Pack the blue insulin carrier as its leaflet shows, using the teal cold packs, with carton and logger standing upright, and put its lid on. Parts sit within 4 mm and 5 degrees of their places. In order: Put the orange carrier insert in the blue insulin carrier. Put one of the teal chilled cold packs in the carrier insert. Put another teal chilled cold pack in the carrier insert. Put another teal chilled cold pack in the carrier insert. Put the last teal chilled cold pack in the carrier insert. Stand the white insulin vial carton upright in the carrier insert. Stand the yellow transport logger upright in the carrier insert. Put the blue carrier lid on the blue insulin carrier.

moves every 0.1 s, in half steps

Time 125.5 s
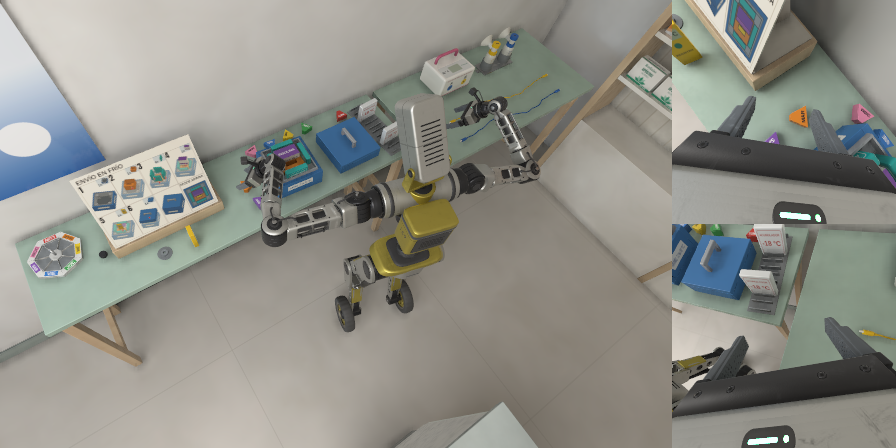C561 R654822562442574534551500586107e719813487 L433840480435574516523500597076e476792399

L444506429500462500500
L444504429500464500500
L444504429500464500500
L444506431498462500500e501506494
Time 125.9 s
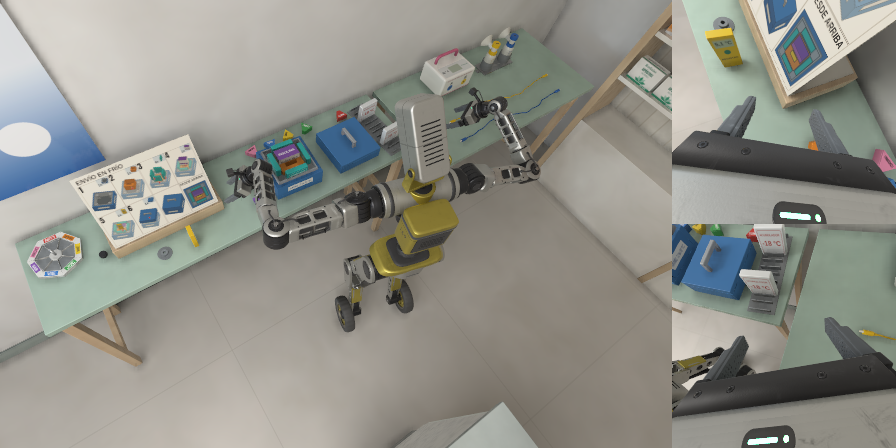C561 R654822562442574534551500586107e719813487 L422841466433574500499499600076e477791397

L446506431498462500500
L446504431500462500500
L446504429500464500500
L444504429500464500500
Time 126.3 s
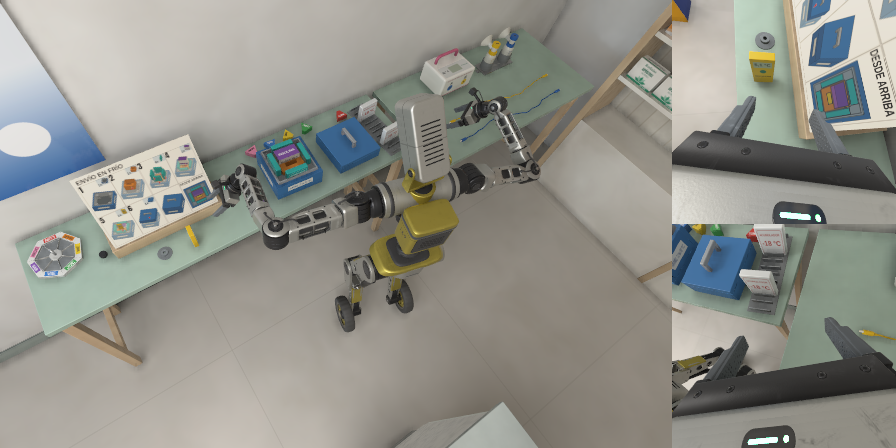C561 R654822562442574534551500586107e719813487 L409842449437575478467500594076e477792397

L447504433500470500500
L453504442500480500500
L463502456498490502500
L477500474498496502500
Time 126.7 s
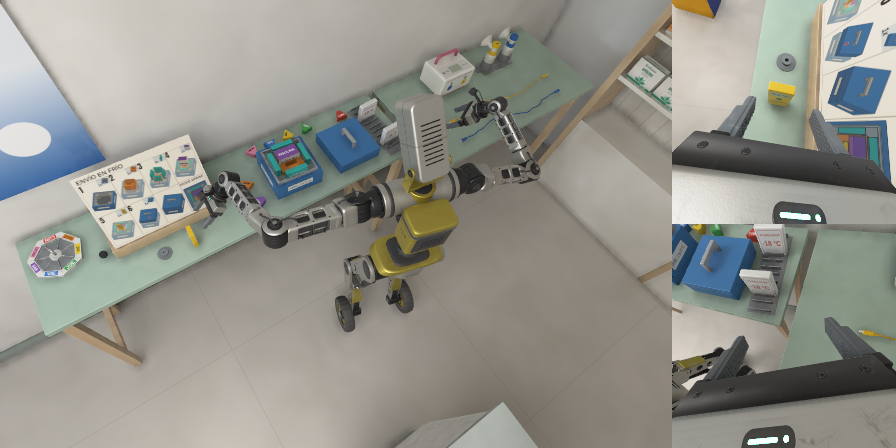C561 R654822562442574534551500586107e719813487 L398843436442575468452500588076e476792398

L489500486
L497500494500500500500
hold
hold
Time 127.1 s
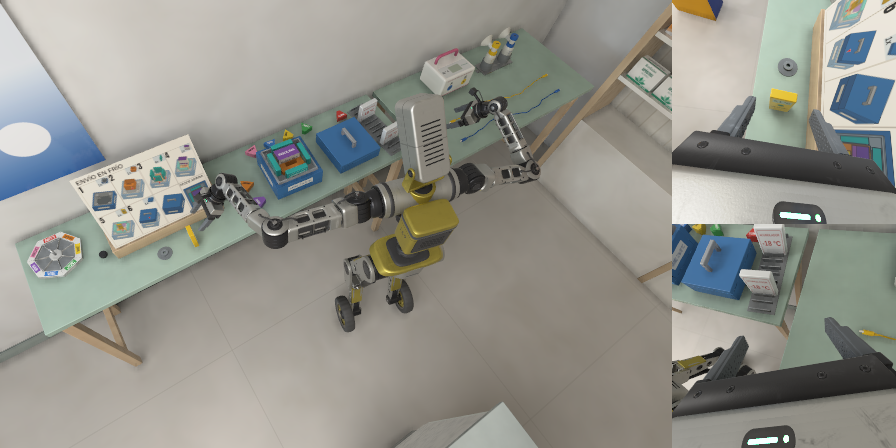C561 R654822562442574534551500586107e719813487 L397843434442574467451500587076e476792398

L489516496
L478532490
L473542487
L473542487
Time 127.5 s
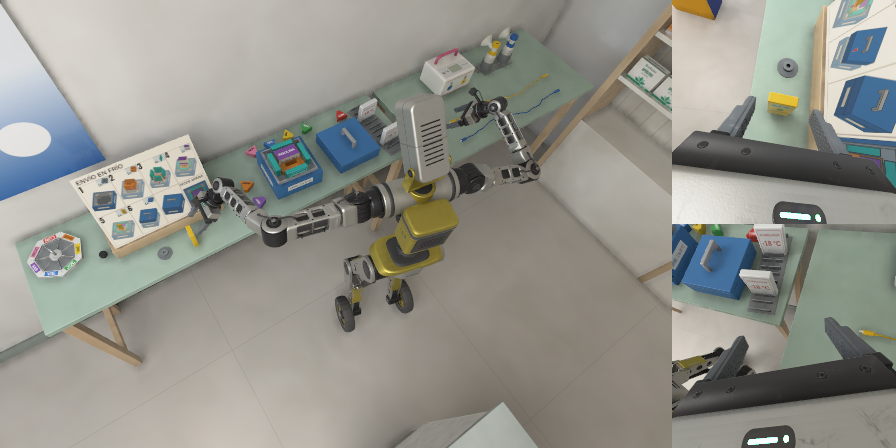C561 R654822562442574534551500586107e719813487 L393849432442574467451500587076e475793400

L480534490
L487524494
L493512497
hold
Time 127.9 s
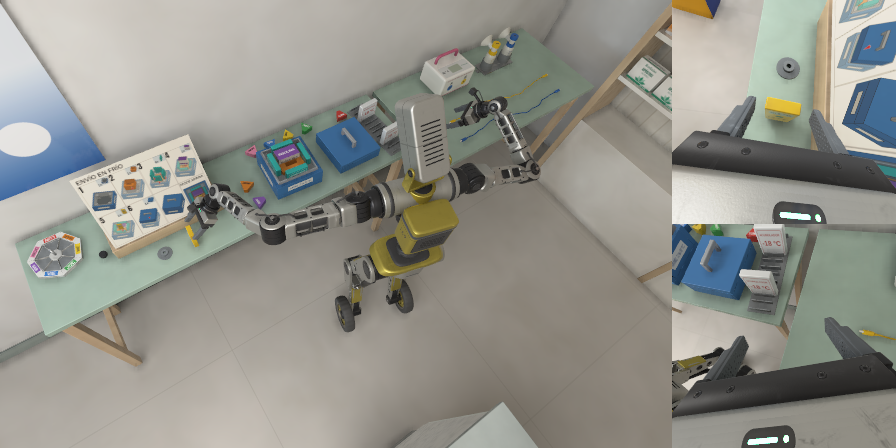C561 R654822562442574534551500586107e719813487 L390854430442574467451500587076e474795403

hold
L497506496
L495512495
L493514495
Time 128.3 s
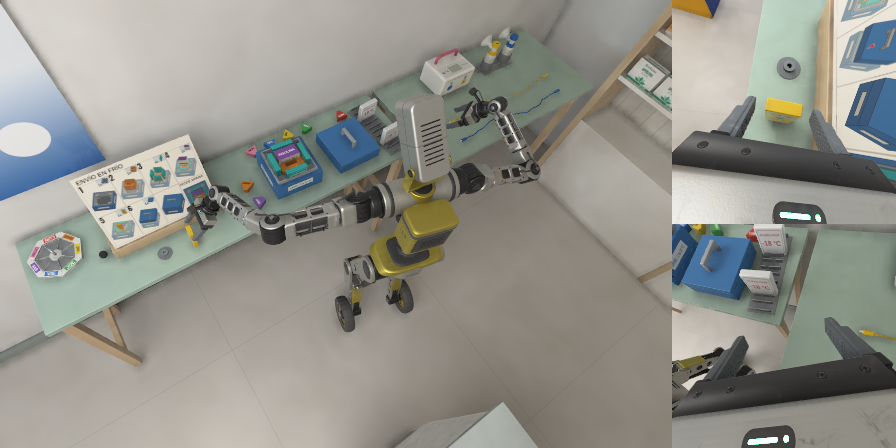C561 R654822562442574534551500586107e719813487 L389856430442574467451500587076e474795403

L493512497
L498508498
L500502498
L500500498
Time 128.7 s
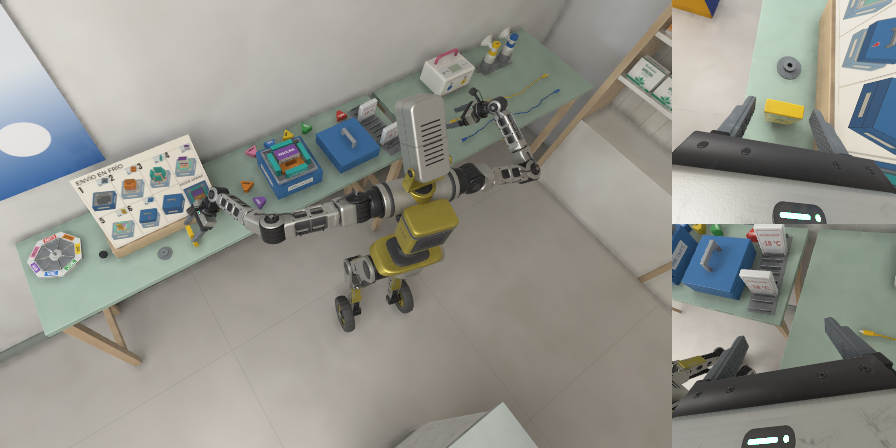C561 R654822562442574534551500586107e719813487 L388857429441574467451500587076e474795404

L500500498500498500460
L500500500500498500460
L500500502500500500460
L500500502500500500490
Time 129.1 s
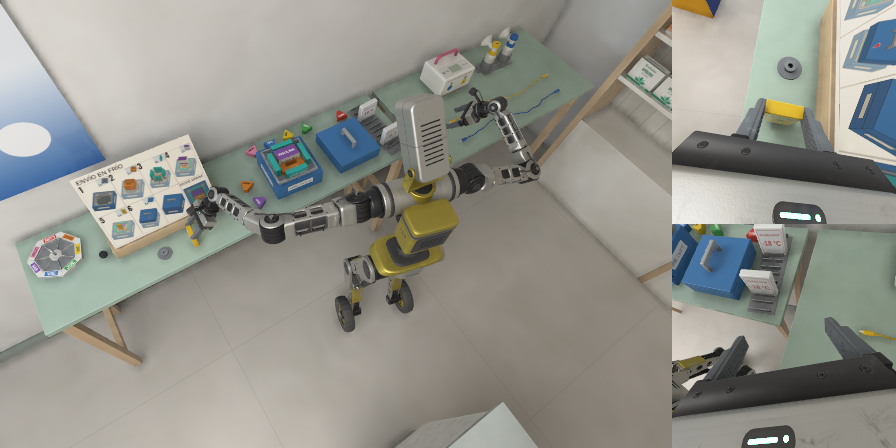C561 R654822562442574534551500586107e719813487 L388857429442574467451500587049e474795404

L500496500500500500490
L500480500500500500490
L500458500
L500432500
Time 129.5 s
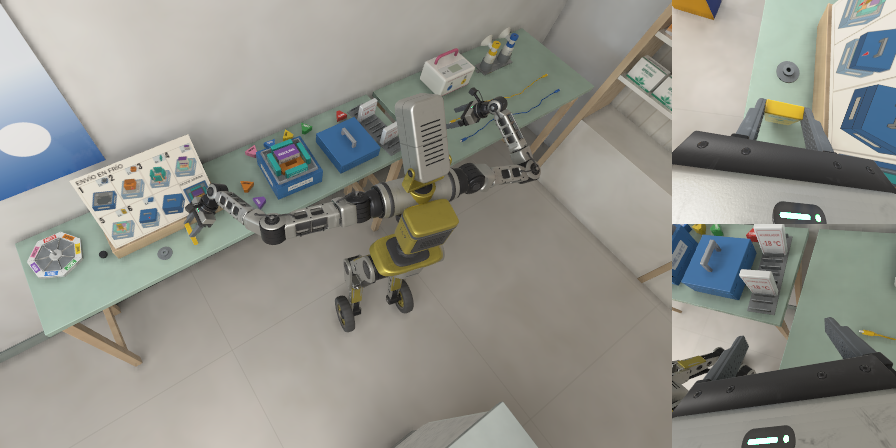C561 R654822562442574534551500586107e719813487 L388851429442574467451500587049e474795403

L500410500
L500396500
L503394504500502500500
L517408517500510500500
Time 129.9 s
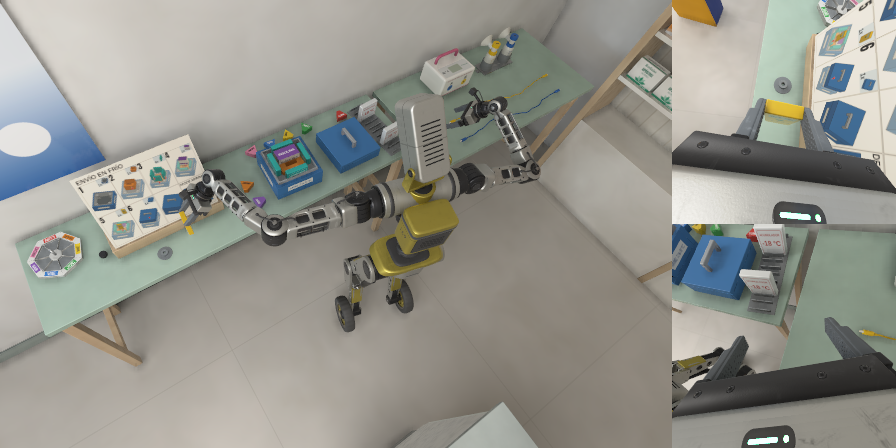C561 R654822562442574534551500586107e719813487 L389829430442575468452500588049e475792400

L532428533500518500500e507498482
L550454550500526502500
L563476564500534500500
L570492570500538500500
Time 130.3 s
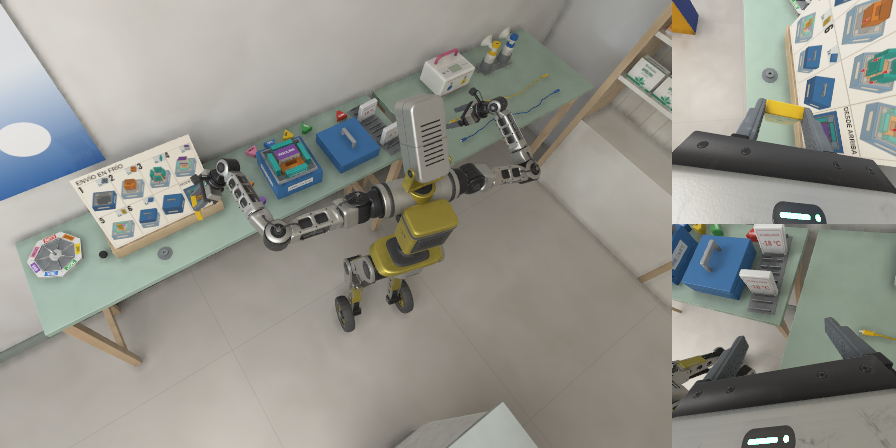C561 R654822562442574534551500586107e719813487 L399820440436574479469500595049e478791395

L570500572500538500500
L572504572500538498500
L573502574500538498500
L573502574502538498500e503504493
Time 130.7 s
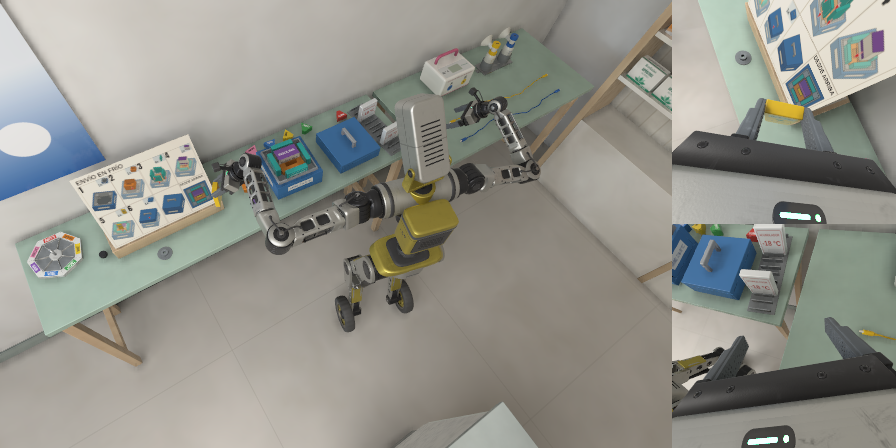C561 R654822562442574534551500586107e719813487 L417820458433574500501500600049e480789391

L572502572502538500500e501508496
L572502572500540500500
L574502572500538498500
L575500574500538498500
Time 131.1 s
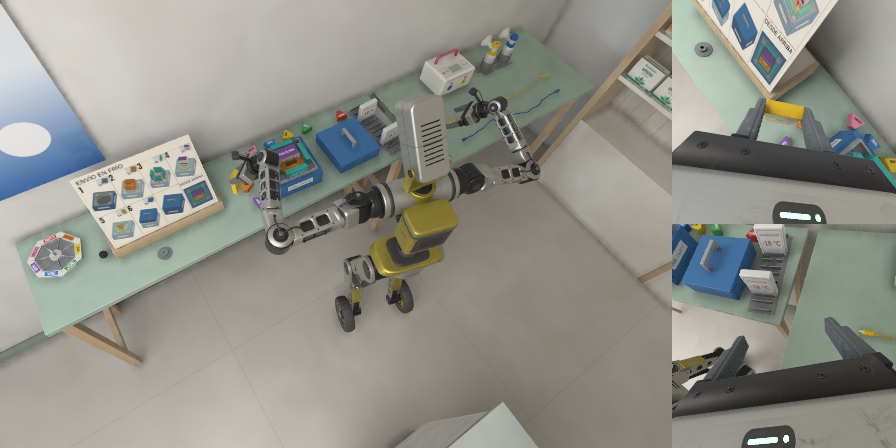C561 R654822562442574534551500586107e719813487 L433820473436574520530500596049e480790392

L575500574500538500500
L574500572500538500500
L576500569500538500500
L576500569500540500500
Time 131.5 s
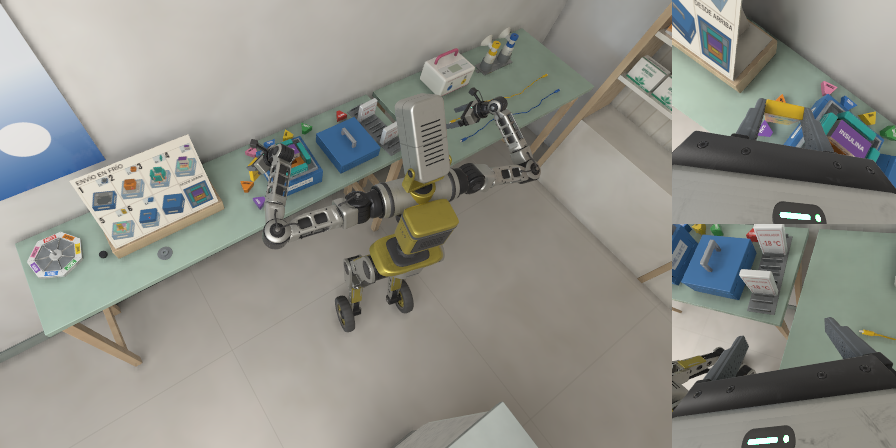C561 R654822562442574534551500586107e719813487 L450820489444574537556501583049e477792397

L576500571502540500500
L576500571502538498500
L578500569500538498500
L578502571500538500500
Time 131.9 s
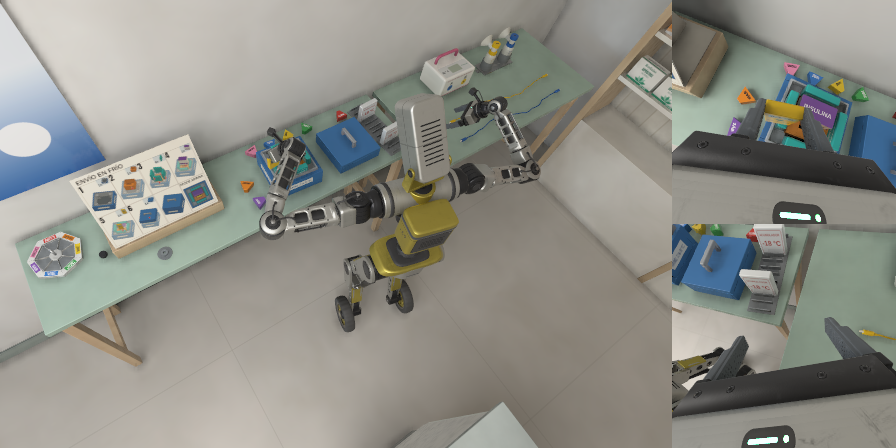C561 R654822562442574534551500586107e719813487 L465820502456575550575500566049e473795406

L578506569500534500500
L570512560500526500500
L556516549500516500500e489514553
L534518528e496508535
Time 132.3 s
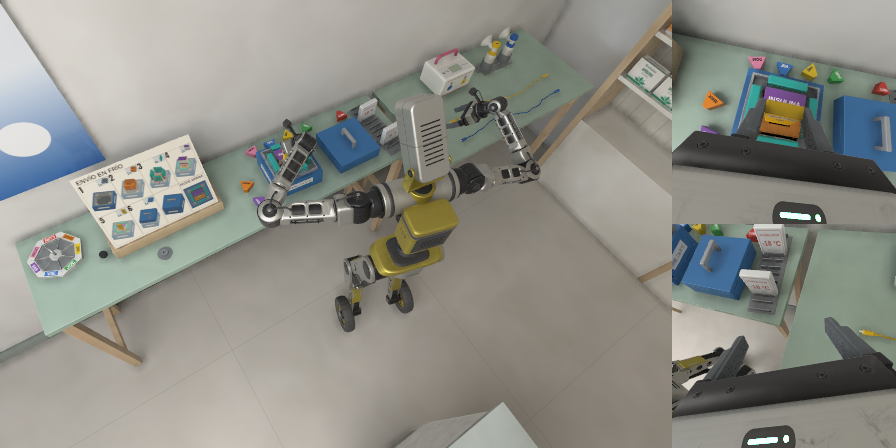C561 R654822562442574534551500586107e719813487 L481823517467575558587500549049e470799419

L513514514e496500513
L503510504
L500502500502500500500
hold
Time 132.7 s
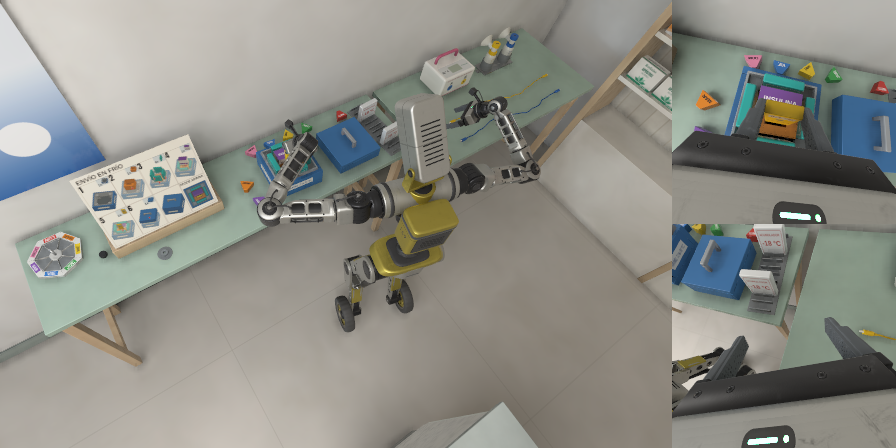C561 R654822562442574534551500586107e719813487 L482825517467574558587500549049e470799421

hold
L500518500
L500536498498500500500
L500546498
